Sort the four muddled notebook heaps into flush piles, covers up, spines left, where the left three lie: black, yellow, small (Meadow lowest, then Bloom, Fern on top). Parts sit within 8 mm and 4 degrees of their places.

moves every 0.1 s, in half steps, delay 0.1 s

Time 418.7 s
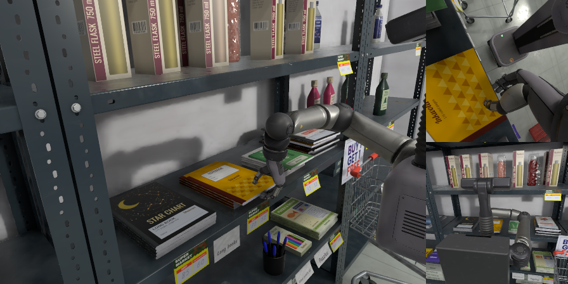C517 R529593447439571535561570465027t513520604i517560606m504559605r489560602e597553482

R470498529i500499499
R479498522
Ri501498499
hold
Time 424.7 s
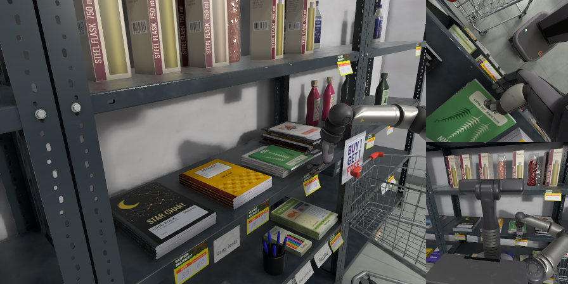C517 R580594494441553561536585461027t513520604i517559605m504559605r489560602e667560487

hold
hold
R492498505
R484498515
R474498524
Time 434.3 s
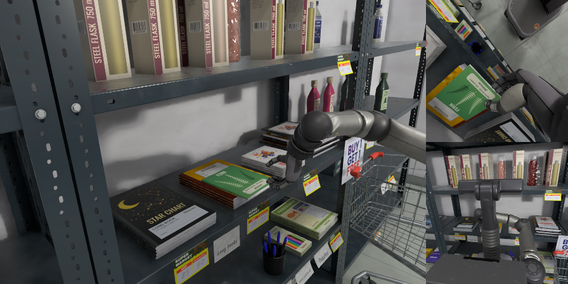C517 R537579441434537566526593473027t513520604i518559605m503559605r489560602e613555461

hold
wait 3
R502500501
hold
hold
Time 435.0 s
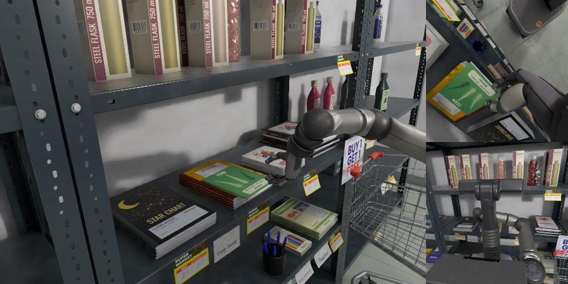C517 R536576440434534566524594476027t513520604i518559605m503559605r489560602e613554460

R500500500
hold
hold
B505500500
B517500500
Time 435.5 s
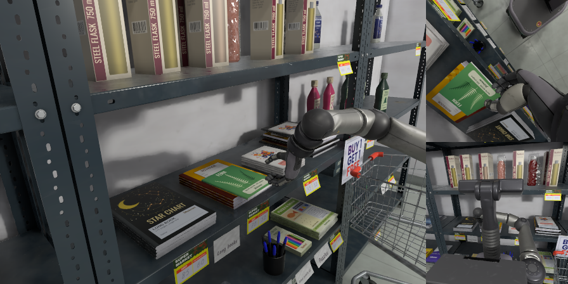C517 R536576440434534566524594476027t513520604i518559605m503559605r489560602e613554460

B533500500
B543500500
B543499500
B532499500
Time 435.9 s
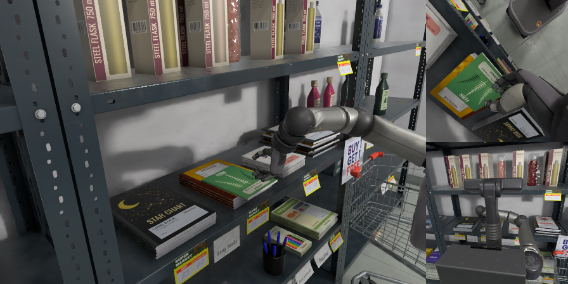C517 R528576448434534566524594476027t513520604i518559605m503559605r489560602e605554468

B515500500
hold
hold
hold
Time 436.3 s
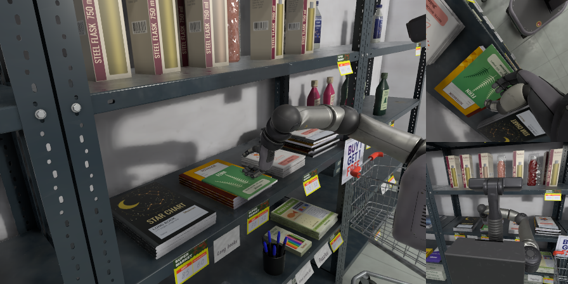C517 R523576454434534567524594476027t513520604i518559605m503559605r489560602e599554475

hold
hold
hold
hold
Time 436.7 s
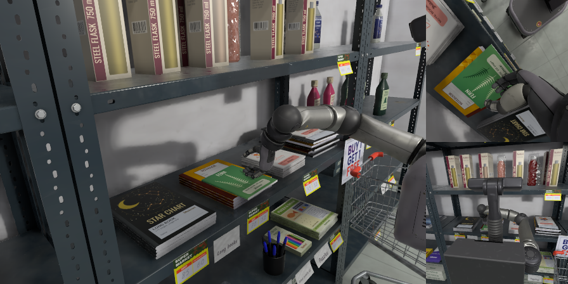C517 R522576454434534566524594476027t513520604i518559605m503559605r489560602e599554474

R512500530507490494500
R525500565516482487500
R541500603523470479500
R549498625529464474500
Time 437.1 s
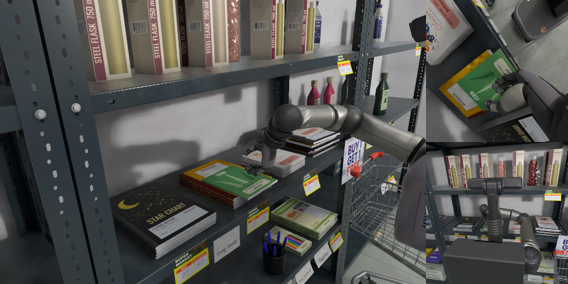C517 R525576461431534564530594482027t513520604i518559605m503559605r489560602e601554477

R557500643535458470500
R561500655541456470500
R562500664544454469500
R563500669545452470500e621514560
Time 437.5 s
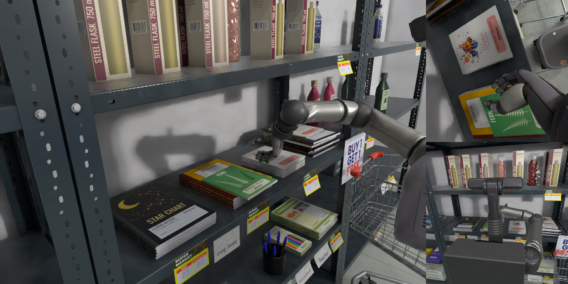C517 R534576485422534553546588511027t513520604i518559605m503559605r489560602e617554490

R561500668547452473500e620522551
R560500665546452474500e619526540
R556500669545452472500e611526529
R552498673545450470500e596524519
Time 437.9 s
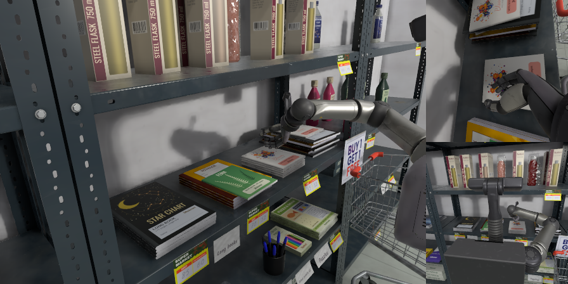C517 R545577514415536538551572547027t513520604i518559605m503559605r489560602e637557499

R552496686546444462500e577522512
R552496697547440456500e557520507
R550494702546436451500
R547494699545438453500
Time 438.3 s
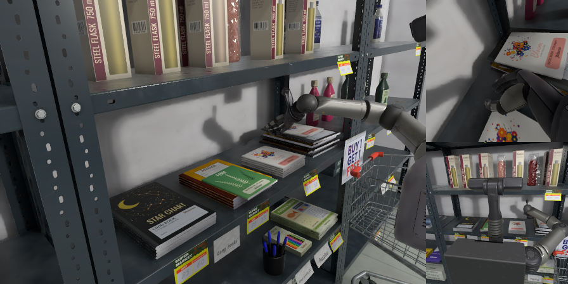C517 R553577542414545523545549575027t513520604i518559605m503559605r489560602e652561502

R540494673540442457500
R533494647535450464500
R523492615528458470500
R516494587521468478500
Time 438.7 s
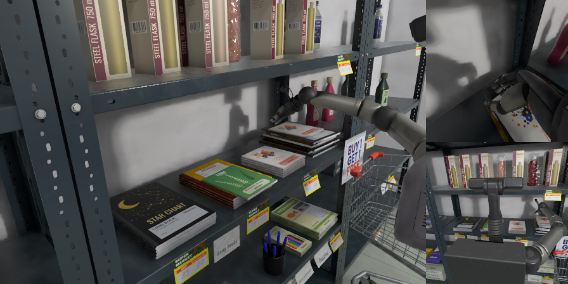C517 R562577575425566505521517596027t513520604i518559605m503559605r489560602e648562502

R508502554514478486500
R502514524507488492500
R500518506
R498512499
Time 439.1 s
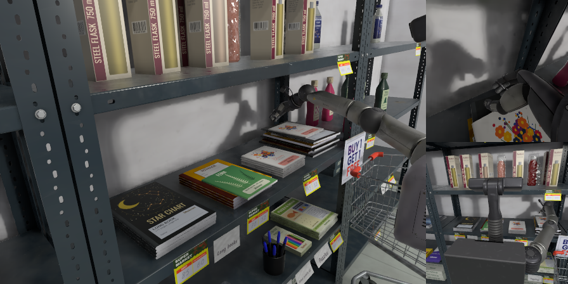C517 R564579585430572501510508599027t513520604i518559605m503559605r489560602e635563500

hold
hold
hold
hold
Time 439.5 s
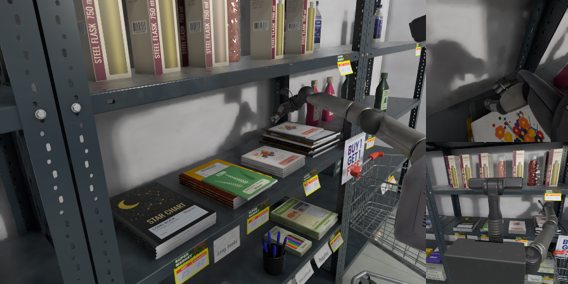C517 R564580585431572501510507599027t513520604i518559605m503559605r489560602e635564501

hold
hold
R500494494
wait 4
R499508497
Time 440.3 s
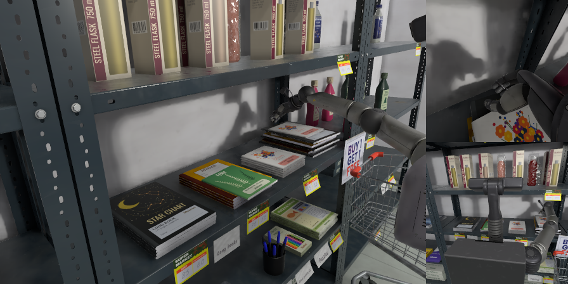C517 R564580585431572501510507599027t513520604i518559605m503559605r489560602e636563501

R499516497
R507516492
R516508480
R534500466
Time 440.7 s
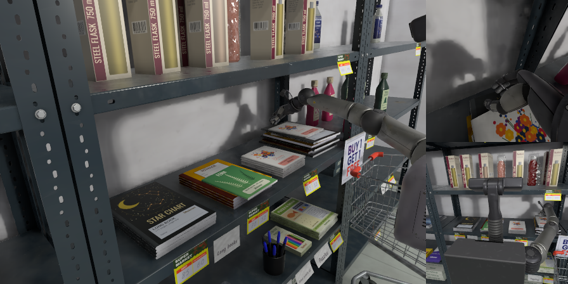C517 R564582584431572501510508599027t513520604i518559605m503559605r489560602e637564501

R547496449
R559498439
R565498430
R563500430
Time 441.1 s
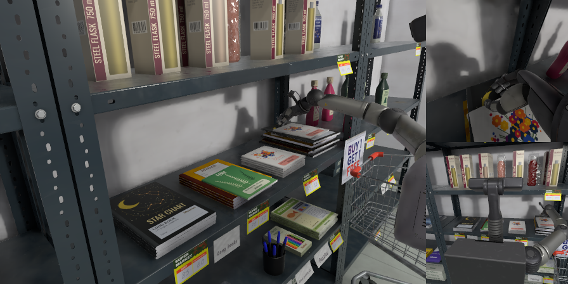C517 R572582576430572502510507599027t513520604i518559605m503559605r489560602e654564503

R557498434r500499500
R545498448
R531498463
R517498477
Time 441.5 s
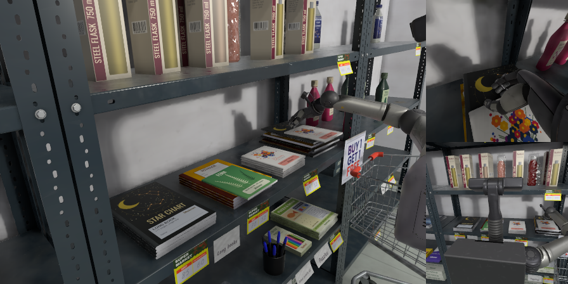C517 R582582566430572502510507599027t513520604i518559605m503559605r489560602e670566500

R507496488
R501476496
R501456498499502502500
R509450493495510507500e500498500
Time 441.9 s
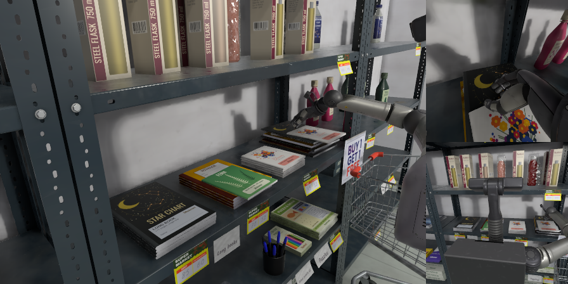C517 R583580564430572502510507599027t513520604i518559605m503559605r489559602e673566499

R523460483488522515500e517504496
R544472467476542525500
R564476454465558536500
R579480442455572545500
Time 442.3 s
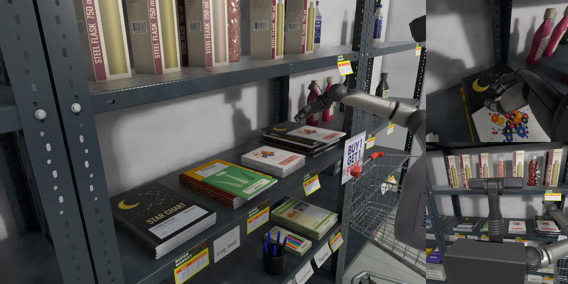C517 R588574561424565507524518595027t513520604i518559605m503559605r489559602e675566498

R588484437447578551500
R590490436443582549500
R588494437440580546500
R587502439435584542500
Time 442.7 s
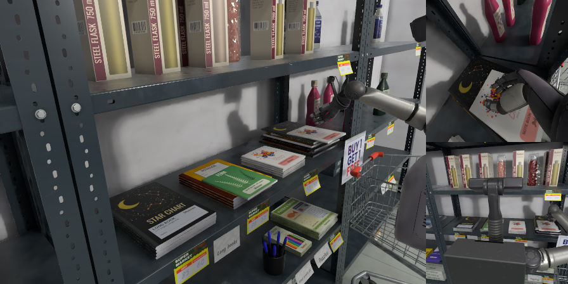C517 R602571552416546528552555566027t513520604i518559605m503559605r489559602e687569493

R586508441428586539500
R586518441423592541500
R583524444422592543500
R570532451433582537500
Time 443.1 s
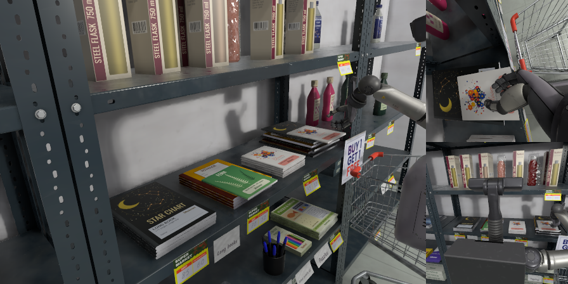C517 R618572542426542552553585507027t513520604i518559605m503559605r489559602e693571489

R552536464448564530500
R529544479467538515500
R512552492480518503500
R500554500487504495500
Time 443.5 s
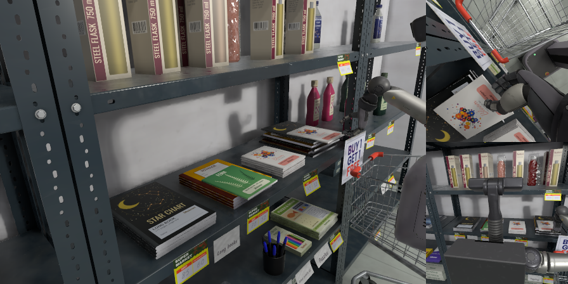C517 R627579537439547563534588466027t513520604i518559605m503559605r489559602e698574485

R496550500492500493500
R496534500496500494500
hold
hold
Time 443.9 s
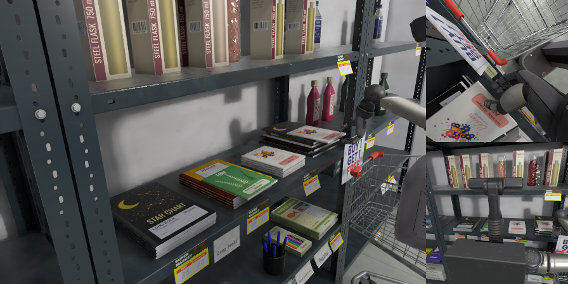C517 R627587537441552562536585462027t513520604i518559605m503559605r489559602e699575485

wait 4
R498500499
hold
hold
R489498507
R478498513
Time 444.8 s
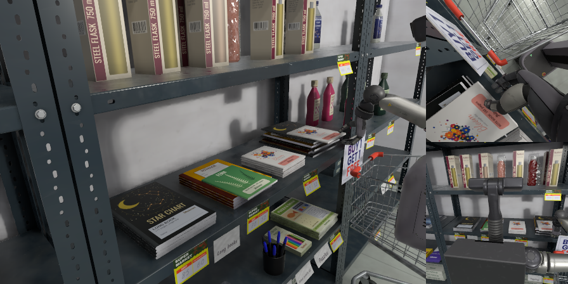C517 R627587537441553562536585462027t513520604i518559605m503559605r489559602e699575485

R467498520500502500500
R464500523
R467498520500504500500
R475498514502502501500
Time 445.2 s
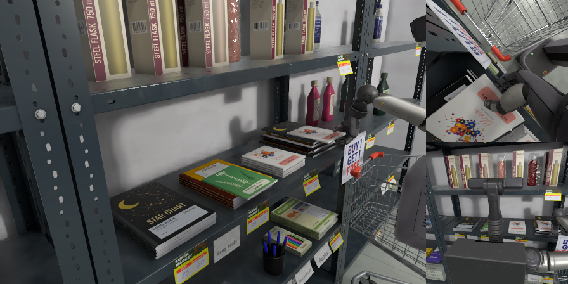C517 R622587540442553562536585461027t513520604i518559605m503559605r489559602e695573488

R487492506511502511500
R497486497523500524500
R506478489541500539500
R511472487554500550500
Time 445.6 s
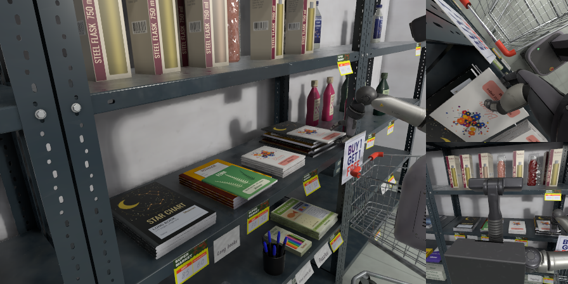C517 R619587542440546565531589466027t513520604i518559605m503559605r489559602e695573488

R509472486553500548500e570548426
R507474488543500540500t500503500i500497500m500496500
R504482491527500525500t500504500i500496500m500495500
Ri500496500m500497500
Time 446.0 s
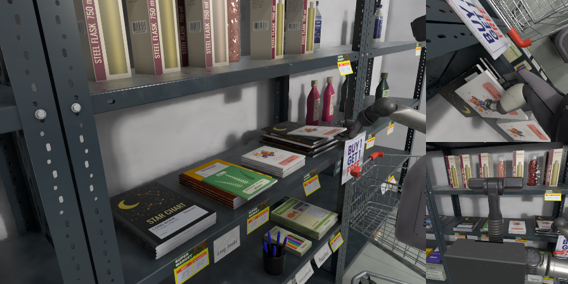C517 R621580541433505574504600496025t513521604i518558605m503558606r489559602e706581477

Rt500503500i500496500m500501499
Rt500503500i500496500
Ri500501500
Rt500503500i500501500m500501500
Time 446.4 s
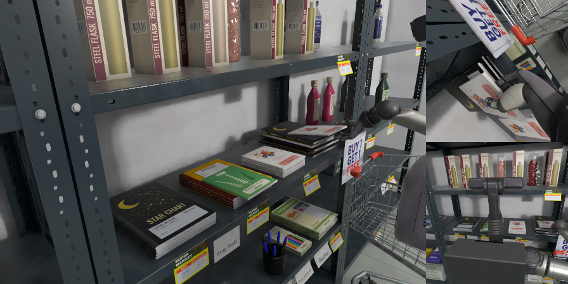C517 R621580540433500574500600499019t513525604i518555605m503558605r489559602e708583474

Rt500503501
hold
Rt500504500
Rt500506500
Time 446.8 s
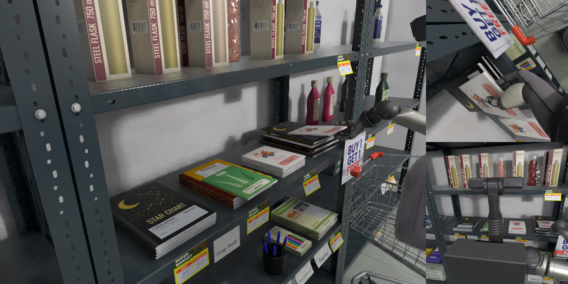C517 R621580540433500574500600499017t513528605i518557606m503558605r489559602e708583474

hold
Rt500505500
Rt500502499i500498499
Rt500506497i499495499m500499500r500499500
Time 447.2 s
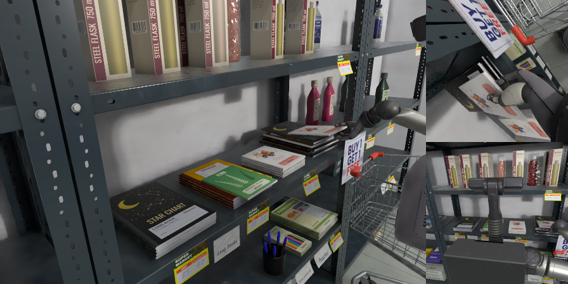C517 R621580540433501574500600499012t513533605i518557606m503558605r489559602e708583474

Rt501512494i499491498m500497499r500498500
Rt502519491i499488496m500494498r500497499
Rt502516492i500488496r500497499
R498498499r500497499
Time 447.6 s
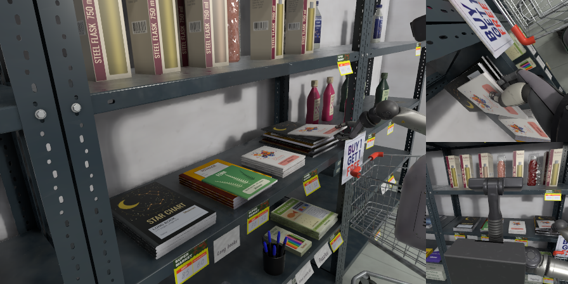C517 R621580540433501574500600499004t513539602i517555605m503556604r489557602e708583474

Rt502514493i500488496
hold
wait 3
R498496499502500501500
R499484497508500507500
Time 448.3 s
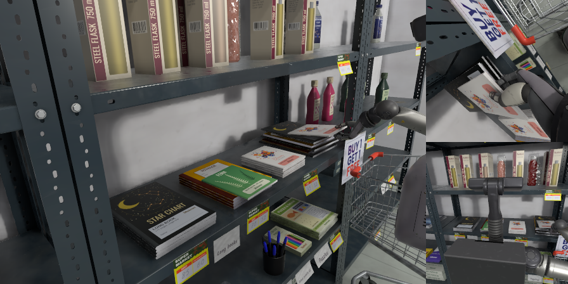C517 R621580540433501574500600499003t513539602i518554605m503556604r489556602e708583474

R501470496516500515500
R502458494522500521500
R504454495524500522500
R501466496518500515500
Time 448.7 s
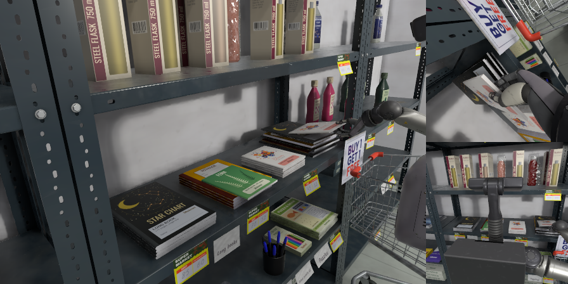C517 R621574540433488573492599508004t513538603i518554604m503556604r489556601e709584472

hold
hold
hold
R499498497 B499500500
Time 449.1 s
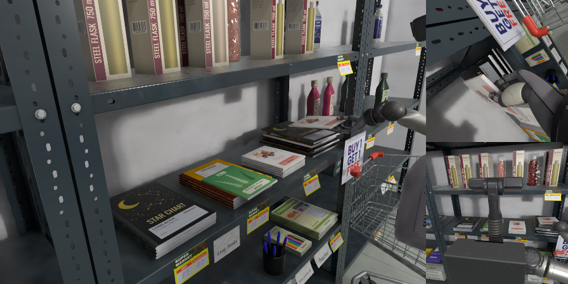C517 R622571540434481573487598514004t513538603i518554604m503556604r489556601e710585470

B490500500
B477501500
Rt503516492r500499500 B468501500
R505492491501500503500 B470501500
